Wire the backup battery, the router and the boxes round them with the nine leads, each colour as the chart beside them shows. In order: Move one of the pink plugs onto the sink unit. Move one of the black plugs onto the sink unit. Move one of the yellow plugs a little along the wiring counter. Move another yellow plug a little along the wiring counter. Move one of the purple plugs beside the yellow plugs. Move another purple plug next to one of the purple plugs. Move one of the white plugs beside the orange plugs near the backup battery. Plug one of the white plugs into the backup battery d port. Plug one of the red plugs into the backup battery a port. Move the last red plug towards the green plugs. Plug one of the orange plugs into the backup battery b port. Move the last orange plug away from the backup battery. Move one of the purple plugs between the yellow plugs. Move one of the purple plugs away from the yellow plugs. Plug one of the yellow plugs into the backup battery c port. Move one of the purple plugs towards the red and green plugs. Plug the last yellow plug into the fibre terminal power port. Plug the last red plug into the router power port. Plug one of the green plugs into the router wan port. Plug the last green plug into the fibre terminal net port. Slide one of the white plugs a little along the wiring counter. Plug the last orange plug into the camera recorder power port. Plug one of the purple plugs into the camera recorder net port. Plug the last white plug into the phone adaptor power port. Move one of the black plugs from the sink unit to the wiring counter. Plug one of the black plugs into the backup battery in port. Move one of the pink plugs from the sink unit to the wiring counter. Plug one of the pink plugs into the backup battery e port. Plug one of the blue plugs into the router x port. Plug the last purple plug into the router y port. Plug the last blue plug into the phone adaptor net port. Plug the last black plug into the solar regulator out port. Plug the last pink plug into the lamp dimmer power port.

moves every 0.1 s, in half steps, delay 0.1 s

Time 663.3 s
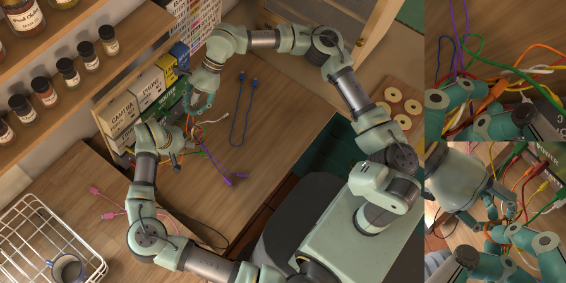C564 R488768407461579453527558577012t500528602i507500643m493501643e582727435 L482798395533588534439547436022t500471602i512493646m487493647e468745304

Rt500499498 L502498499i487508492m513508492
Li486507491m515506491
Li485505491
Lt500501499i487501493
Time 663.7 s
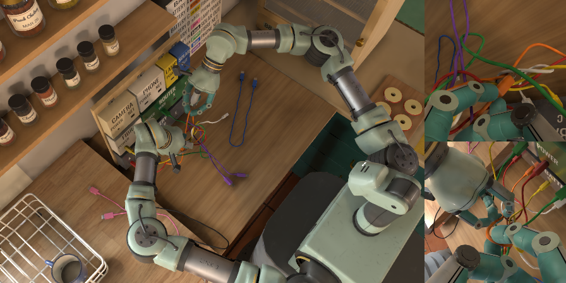C564 R488768407461579453527558577012t500528600i507500643m493501643e582727435 L482798395533588534439547436015t500471602i507500643m489498645e468745304

Rt500500501 Lt500501497
Li488500494
Rt500501502
hold
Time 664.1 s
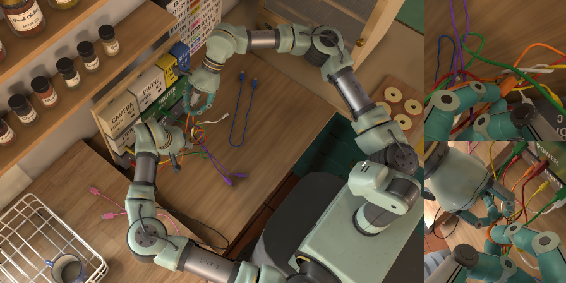C564 R488768407461579453527558577012t500528601i507500643m493501643e582727435 L482798395533588534439547436014t500472600i506501643m489498645e468745304

hold
Rt500500498
hold
Rt500499498
L500494494500502503500
L497490490497506505500
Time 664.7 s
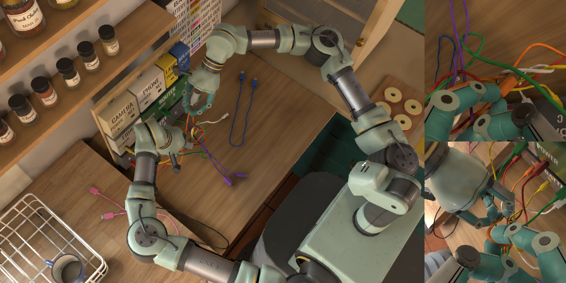C564 R488768407461579453527558577012t500528600i507500643m493501643e582727435 L482798395533588534439547436014t500473600i506501643m489498645e468745304

Rt500500501 L492484481492514509500
L486476470488522513500
R500496494t500501502 L480468464484528518500
R499496493500502500500 L478462458482534523500
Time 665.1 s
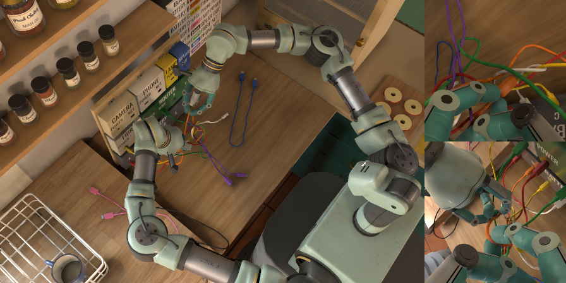C564 R488768407461579453527558577012t500528601i507500643m493501643e582727435 L480796392531591527432541440014t500472599i506501643m489498645e469740305

R495496488 L477460457482536528500
R494496487501504502500t500500498 L477458457482538528500
R491496484501506502500t500499498 L478458461483538530500
R490494482 L479458466484540531500
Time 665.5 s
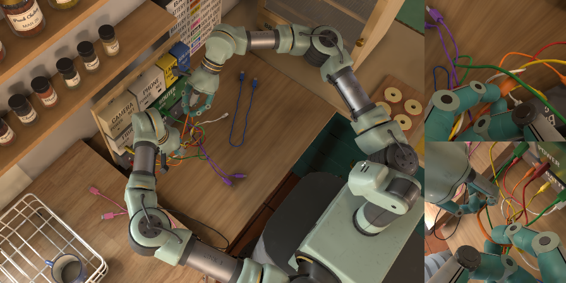C564 R487768406461579454528558576012t500528601i507500643m493501643e581727435 L476791385521597513416525452014t500472599i506501643m489498645e471730307

R488494479500506500500 L479458468486540533500
R486494478500506500500 L480458470487540532500
R487494475500508500500t500500501 L480458470489538533500
R485494473500508500500 L480456473491538533500
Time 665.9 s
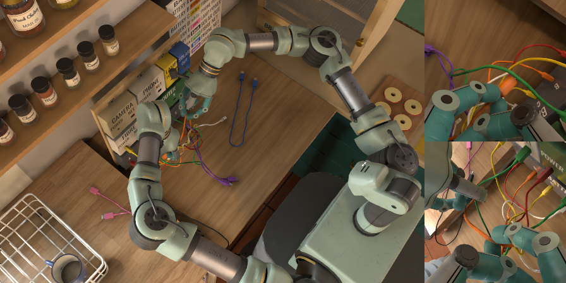C564 R485768403459579455531558575012t500528600i507500643m493501643e580726434 L471785380505600503405506470014t500472599i506501643m489498645e473720307

R484492472500508500500t500501502 L478454474493538535500
R481492471500508500500 L478452477494538534500
R481492471503508500500 L479454478497538534500
R481494471503508500500t500500498 L479454481499540533500
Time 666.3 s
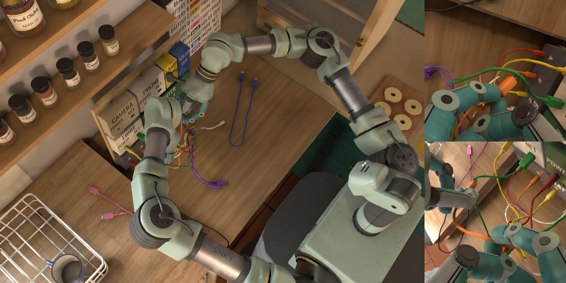C564 R482767399457579457534558574012t500528602i507500643m493501643e577725432 L467778376487599500401487491013t500472599i506501643m490498645e476712305

R481494471501508502500t500499498 L477454482500540534500
R482494473500508500500 L477456485501540533500
R485492473500508500500 L477458488504538533500
R485492473500508500500 L477460491506538532500
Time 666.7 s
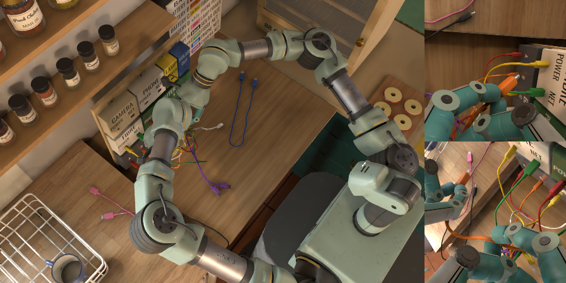C564 R479766395455580459537558573012t500528600i507500643m493501643e575724430 L463771374469595505406469513013t500473600i506501643m490498645e477706300

R485494473500508500500 L475462495509540532500
R485494476t500501501m509498495 L473466499510540531500
R486494478500506500500t500501502 L470472504513540531500
R487494482500506500500e482490484 L465478511513538528500
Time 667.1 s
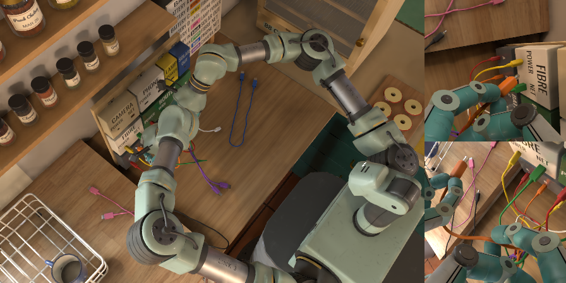C564 R476766391454580461540558571012t500528601i507500643m493501643e572723428 L458765374455588517417452530013t500472599i506501643m490498645e476703293

R490494482e486492486 L462484517512536527500
R493494485501504502500t500500499 L460490521512534524500
R495496488501504502500t500499498 L466494521511528519500
R498496491 L474498516509520514500
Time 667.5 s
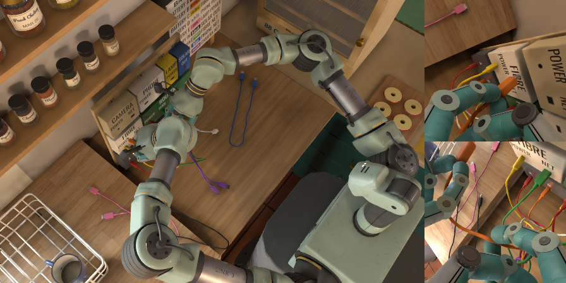C564 R474765389453580463542558570012t500529602i507500643m493501643e571721426 L451763377448579532433439542013t500472599i506501643m490498645e474706288

L486496512506512508500
L494498505
R503496497t500500501
hold
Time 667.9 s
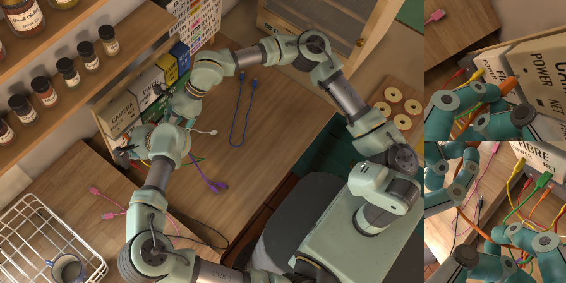C564 R473765388452580463543557570012t500528600i507500643m493501643e570721426 L448763379447576539439435544013t500472599i506501643m490498645e472708287

Rt500501502
hold
hold
Rt500500498
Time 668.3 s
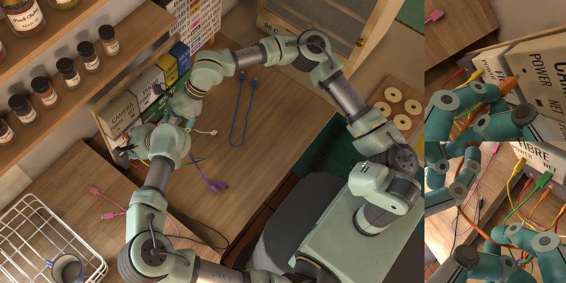C564 R473765388452580463543558570012t500528602i507500643m493501643e570721426 L448763379447576539439435544013t500472599i506501643m490498645e472708287

Rt500499498
R503496497
hold
hold
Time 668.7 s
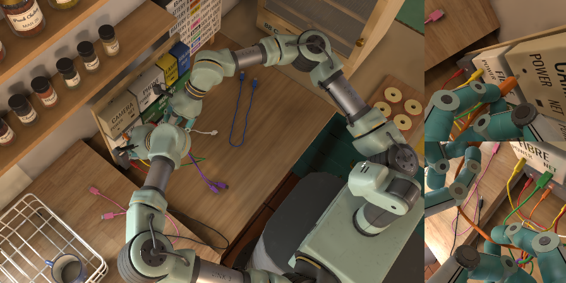C564 R473765388452580463543558570012t500528600i507500643m493501643e570721426 L448763379447576539439435544013t500473600i506501643m490498645e472708287

Rt500500501
Rt500501501
R502498499t500501502
hold
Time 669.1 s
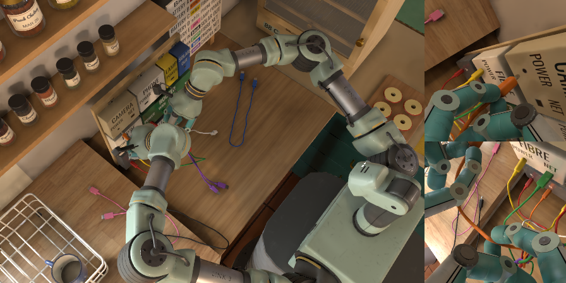C564 R473765388452580463543558570012t500528601i507500643m493501643e570721426 L448763379447576539439435544013t500472599i506501643m490498645e472708287

L500496503499500498500
Rt500500498 L498496507
Rt500499498 L496496511497498497500
L495496512497498497500
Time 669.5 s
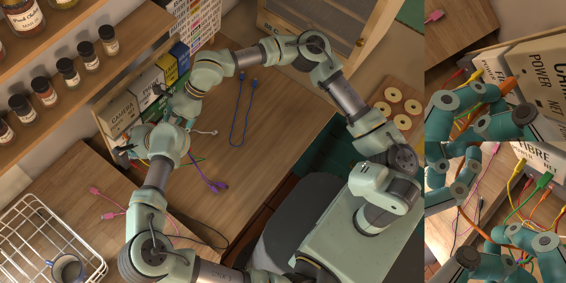C564 R473765388452580463543558570012t500529601i507500643m493501643e570721426 L448762380448576538438435544013t500472599i506501643m490498645e473708288

L498496510497496497500
hold
hold
Rt500501501
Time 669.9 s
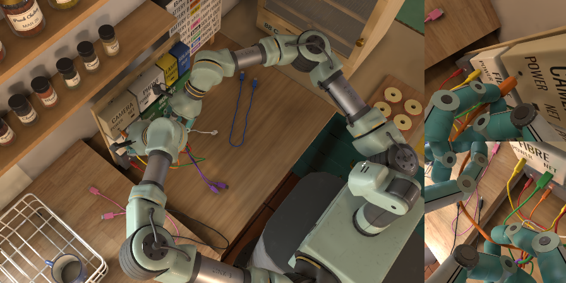C564 R473765388452580463543558570012t500528600i507500643m493501643e570721426 L447762381448578536436437544013t500472599i506501643m490498645e473708290

Rt500501502
hold
L500496500
Rt500500498 L498498501
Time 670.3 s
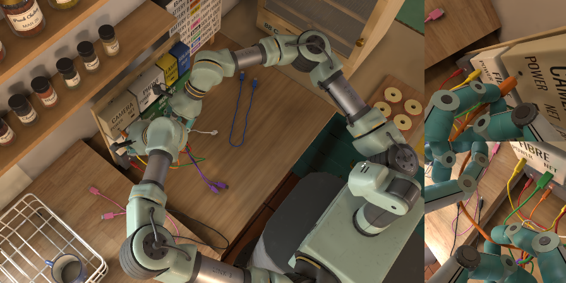C564 R473765388452580463543558570012t500528602i507500643m493501643e570721426 L447762381448578536436437544013t500472599i506501643m490498645e473708290

Rt500499498 L497500505500500503500
L498504507
L496502508
L497500505
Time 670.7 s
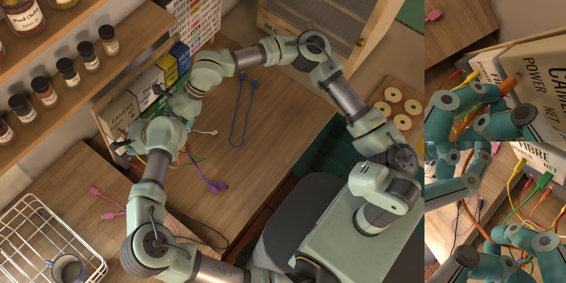C564 R473765388452580463543558570012t500528600i507500643m493501643e570721426 L446763382448577536437436544013t500473599i506501643m490498645e473708291

Rt500500501 L497496503
hold
Rt500501502
hold
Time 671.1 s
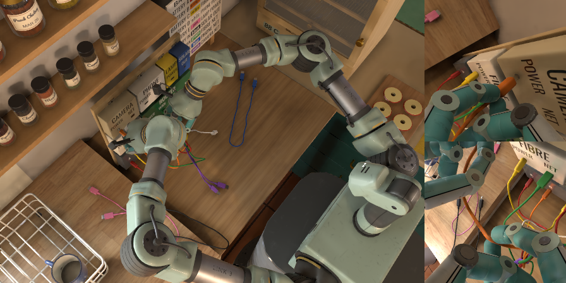C564 R473765388452580463543558570012t500528601i507500643m493501643e570721426 L445763383447577536437436544013t500472599i506500643m491497645e473708291

hold
Rt500500498
L500498500
Rt500499498 L499496498
L497496500
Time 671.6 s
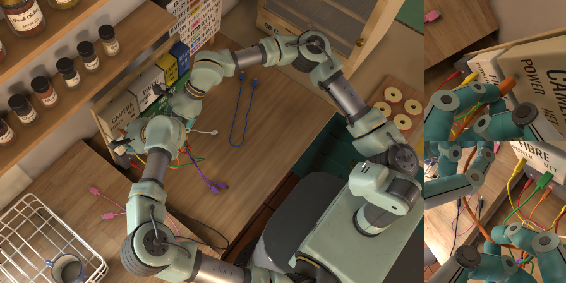C564 R473765388452580463543558570012t500528600i507500643m493501643e570721426 L445763383447577536437436544013t500473600i506500643m491497645e473708291

L497494500
Rt500500501 L500492503
L501494504
Rt500501502 L501498507
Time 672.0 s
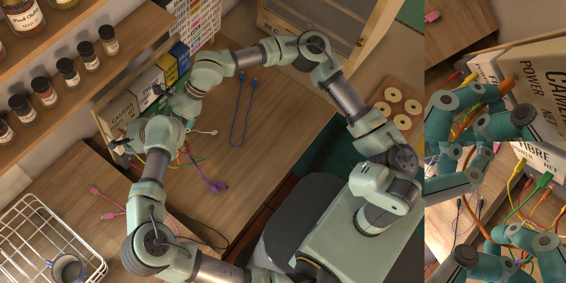C564 R473765388452580463543558570012t500528601i507500643m493501643e570721426 L445762383448577536437436544013t500472599i506500643m491497645e473708292

L498502504
hold
Rt500500498
Rt500499498 L496498501
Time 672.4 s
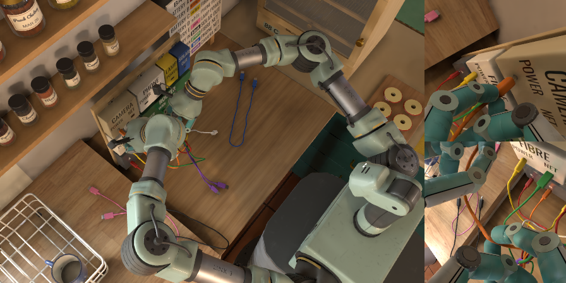C564 R473765388452580463543558570012t500529602i507500643m493501643e570721426 L445763383447577536437436544013t500472599i507499643m491496645e473708292

L497496503
hold
hold
Rt500500501
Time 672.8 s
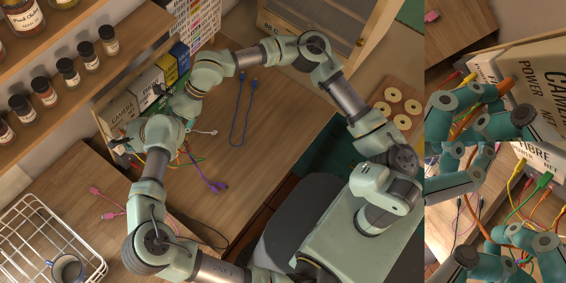C564 R473765388452580463543558570012t500528600i507500643m493501643e570721426 L445763383448577536437436544013t500472599i507499643m491496645e473708292

hold
Rt500501502
hold
L498498504
Rt500500498 L495496507
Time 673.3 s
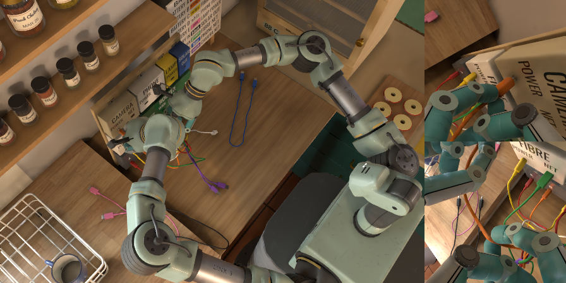C564 R473765388452580463543558570012t500528602i507500643m493501643e570721426 L445763383448577536437436544013t500472599i507499643m491496645e473708292

Rt500499498 L491494511
L486492514
L481492518
L478492521
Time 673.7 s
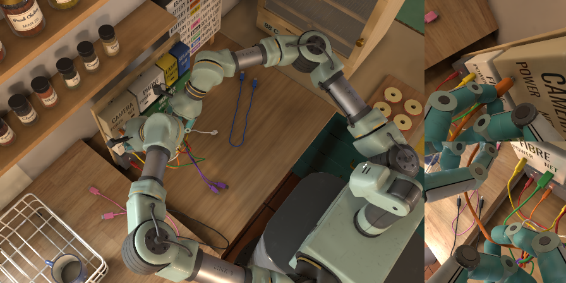C564 R473765387452580463543557570012t500528600i507500643m493501643e570721426 L444762384448578536436437544015t500473600i507496644m491493645e473709293

R500498500 L475492521501500502500t500500499i489506493m513509491
Rt500501501 L477492519
Rt500501502 L476492518i489507494m513510491
Lt500500501
